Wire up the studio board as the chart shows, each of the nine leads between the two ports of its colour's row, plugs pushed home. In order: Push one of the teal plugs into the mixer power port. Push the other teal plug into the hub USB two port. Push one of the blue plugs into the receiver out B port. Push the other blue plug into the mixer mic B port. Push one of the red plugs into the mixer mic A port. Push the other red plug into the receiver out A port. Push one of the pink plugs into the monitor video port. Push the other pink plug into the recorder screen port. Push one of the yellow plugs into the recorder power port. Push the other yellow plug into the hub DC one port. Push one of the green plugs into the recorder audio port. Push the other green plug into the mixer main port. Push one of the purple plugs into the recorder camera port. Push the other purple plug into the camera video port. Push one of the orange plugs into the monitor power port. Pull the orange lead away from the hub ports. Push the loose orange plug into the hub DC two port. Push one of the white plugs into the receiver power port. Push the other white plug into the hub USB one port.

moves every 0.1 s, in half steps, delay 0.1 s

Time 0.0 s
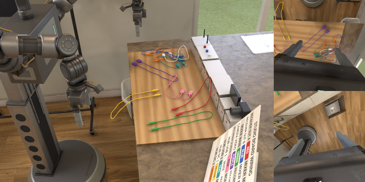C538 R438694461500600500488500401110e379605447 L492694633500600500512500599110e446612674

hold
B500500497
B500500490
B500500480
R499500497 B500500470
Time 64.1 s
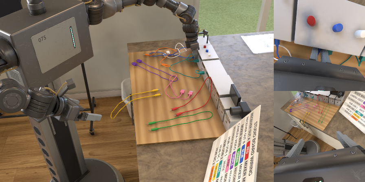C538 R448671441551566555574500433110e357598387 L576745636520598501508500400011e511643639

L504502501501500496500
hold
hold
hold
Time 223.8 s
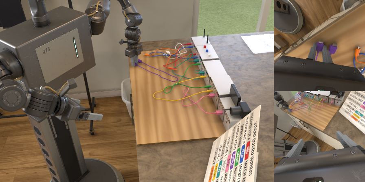C538 R449671442551566555574500432110e353604390 L482755640500600500567500574020e459633667

L501474498
L507448492500506500500
L517426481500512500500
L534418457500526500500e511454487
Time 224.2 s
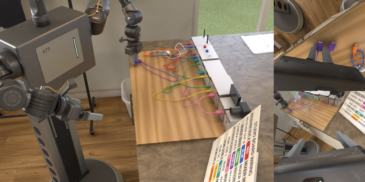C538 R449671442551566555574500432110e353604390 L483747639500600500569500573020e457626666

L554426432500540500500e541474485
L574448411500556500500e584502479
L587472397502564501500e615532475
L594490389502568501500
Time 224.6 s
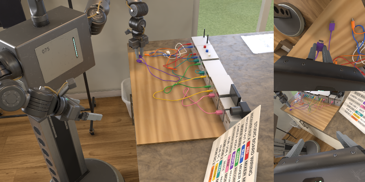C538 R449671441551566555574500432110e353604390 L495733625500600500588500548020e472625662

L595498387500570500500
L596502385500570500500
L587500391500566500500
L561500422501546498500
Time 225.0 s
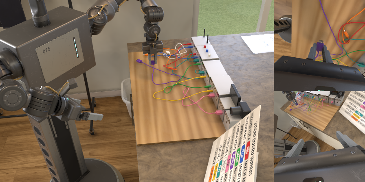C538 R449671442551566555574500432110e353604390 L514733602500600500600500501020e497641651

L536500453501528498500
L519500475501516498500
L518498479500514500500
L519500477500514500500
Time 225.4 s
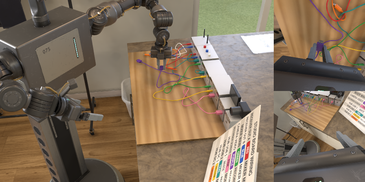C538 R449671441551566555574500432110e353604390 L522733592500600501598500481020e504648646

L521502476500516500500
L521502476500516500500
L519500475500514500500e522514480
Re502498501 L520500473501516498500e524500474
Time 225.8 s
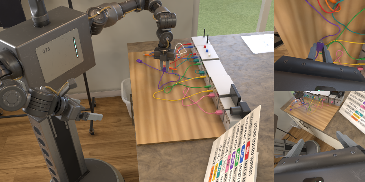C538 R450671441551566555574500432110e353604390 L526733587500600501595500470020e509652641

L542498447501532498500e547496451
L574498411501554498500e573492413
Re499500502 L598496386501570498500e586482384
L601498381503572499500e580466376
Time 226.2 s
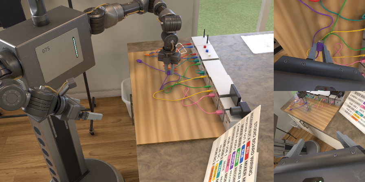C538 R449670442551566555574500432110e353604390 L536733575501600500584500445020e521650626

L592500388501568498500e561458375
L589498392499568497500e551452367
L588496395499568497500e541466366
L588498395499566497500e531480369
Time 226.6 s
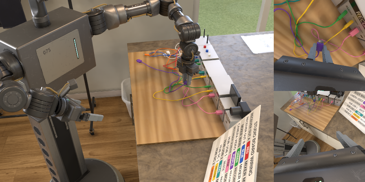C538 R449671441551566555574500432110e353604391 L556733552501600501547500412020e533642599

L575506408498556499500e520500382
L564514427498544499500e511506402
L548526453498528499500e506516430
L535536480499514497500e501534454
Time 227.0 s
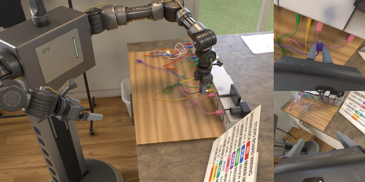C538 R450671441551566555574500432110e353604391 L571734534501600500512500401020e535642578

L525544496
L521546501
L516538502
L511526500
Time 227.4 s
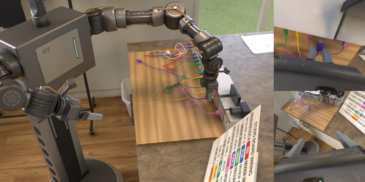C538 R449670442551566555574500432110e353604391 L577743533502600500508500400020e536649573

L504512499
hold
hold
hold
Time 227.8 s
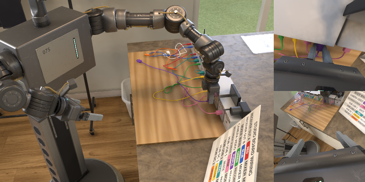C538 R449671441551566555574500432110e353604391 L578745533502600500508500400020e536650572

hold
L502500501499500502490
L504500501
L506500500
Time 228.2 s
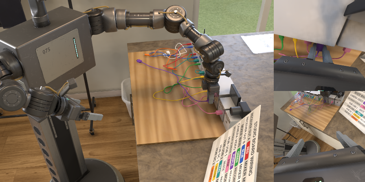C538 R449671441551566555574500432110e353604391 L578745533502600499508499400020e536650572

L508500501
L508500501
L510500501
L511500500
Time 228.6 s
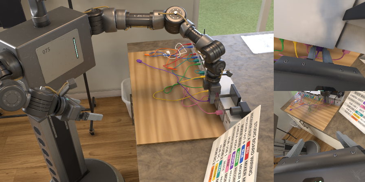C538 R449671441551566555574500432110e353604391 L580745533502600499508499400020e536651570

L513500500
L513500500501500498500
L516500502
L518500502
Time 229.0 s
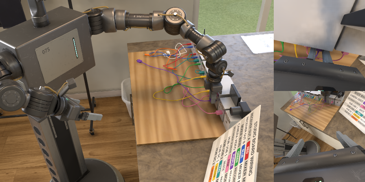C538 R449671441551566555574500432110e353604391 L581745533501600500508500400020e535651568

L521500501
L525500502
L525500502
L525500502
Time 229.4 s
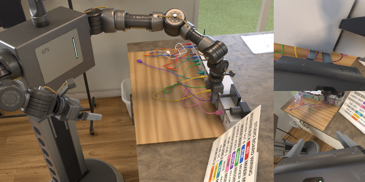C538 R449670441551566555574500432110e353604391 L582745533500600500508500400020e535652565

L504502501500500500500
L504502499501500498500
hold
L504502499499500497500
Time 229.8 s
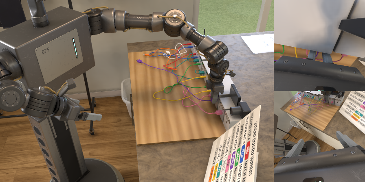C538 R449671442551566555574500432110e353604390 L582745533500600500508500400020e535652566

hold
hold
L500500500499498497500
L496500499
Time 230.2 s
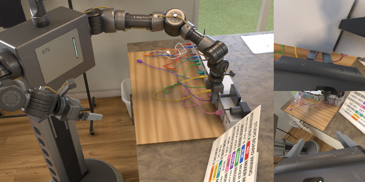C538 R449671441551566555574500432110e353604391 L582745533501600500508500400020e535651567

L494500500501500498500
hold
hold
L498498499500500500500
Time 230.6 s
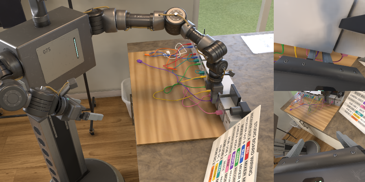C538 R450671442551566555574500432110e353604391 L582745533503600500508500400020e536651568

hold
hold
hold
hold
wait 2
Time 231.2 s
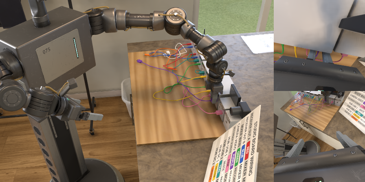C538 R450671441551566555574500432110e353604391 L582745533503600500508500400020e536651568

hold
L500498500500500500510
L500500500500500500508
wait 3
L497492501
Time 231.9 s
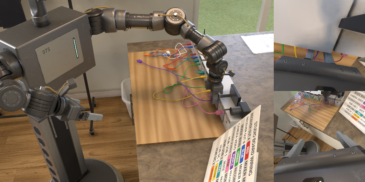C538 R449671441551566555574500432110e353604391 L582745533503600500508500400028e535651568

L492480499499500502500
L485462499
L477446498499500502508
L461446497
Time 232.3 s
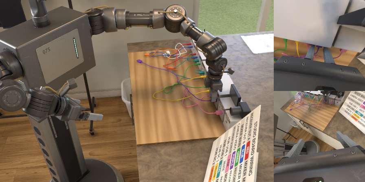C538 R449671441551566555574500432110e353604391 L580738533502600499508499400028e536646572

L442462496
L425484495
L419498495
L429506496
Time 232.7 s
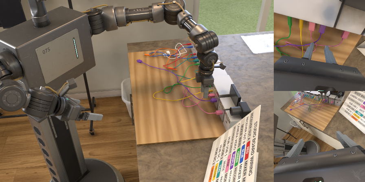C538 R449671442551566555574500432110e353604391 L566733532502600500508499400036e535643581

L453508496
L475508498
L492508499
hold
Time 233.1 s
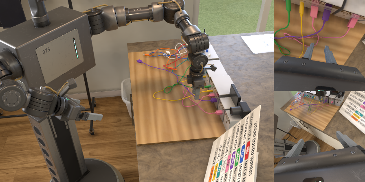C538 R449671441551566555574500432110e353604391 L559735532502600500508499400036e535644584

L500502500
hold
hold
hold
hold
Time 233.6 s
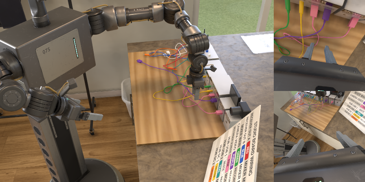C538 R449671441551566555574500432110e353604391 L559735532502600500508499400036e535644584

R500502500e503496497 L500502500e499492496
Re508490494 Le500486494
Re511484493 Le501484492
Re512482491 Le502486494
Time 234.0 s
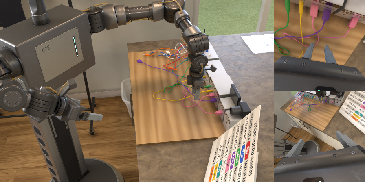C538 R449671441551566555574500432110e354602390 L559735532501600500508499400036e535642583

Re512480489 Le500486494
Re514480490 Le500484494
R500500500e511482493 L500500500e500486494
Re508486494 L500498500e500488494
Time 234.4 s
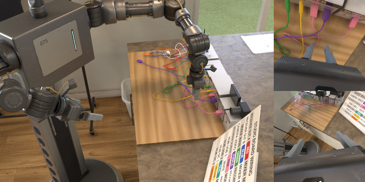C538 R449671441551566555574500433110e357598388 L559735532501600500508500400036e536638581

R500498500
hold
hold
hold
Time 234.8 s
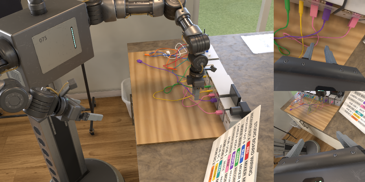C538 R449671441551566555574500432110e358597388 L559735532501600500508499400036e536638581

hold
hold
L500496500
L499490502501498498500
L494488511501494498500
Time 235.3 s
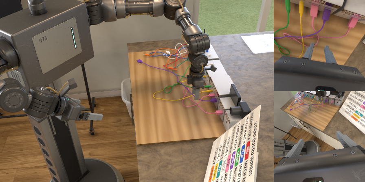C538 R450671441551566555574500432110e358597388 L559734532502600500508500400036e536637581

L486490523501486498500
L472494549501472498500
L457498574501456496500
L444500599501442496500
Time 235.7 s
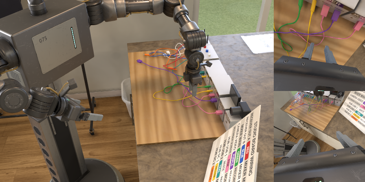C538 R450671441551566555574500432110e358597388 L554733541504600501527500404036e534637592

L434500615502432494500e472500609
L428500625504428495500e465496611
L426498625504426495500
L426500625506426496500
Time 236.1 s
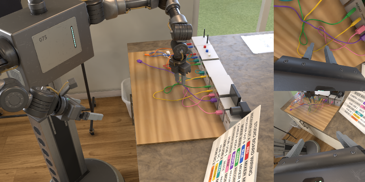C538 R449671442551566555574500432110e358597387 L540733565507600505570499429036e527637615

L429500623508426496500
L428500625509426499500
L428500625509426499500
L429500623508426501500
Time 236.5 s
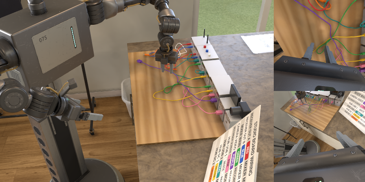C538 R450671441551566555574500432110e358597387 L525733591504599513597500474036e514639635

L426500625508424501500
L424500624508426501500
R498500499 L424500624508426503500e397486582
Re498498499 L427502623508426503500e399462568
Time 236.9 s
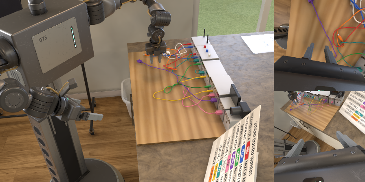C538 R449670441551566555574500432110e358597387 L510733617495598518596500527036e494638654

L430502620508428503500e410442551
L439504606507438505500e428440536
L450508586505450504500
L467514558503466503500
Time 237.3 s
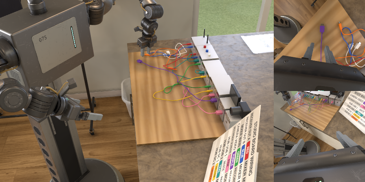C538 R449670441551566555574500432110e358597387 L497734639484597518575500567036e479628662

L482518534502480501500
L493514513500492500500
L499510504
L500504500500500500500
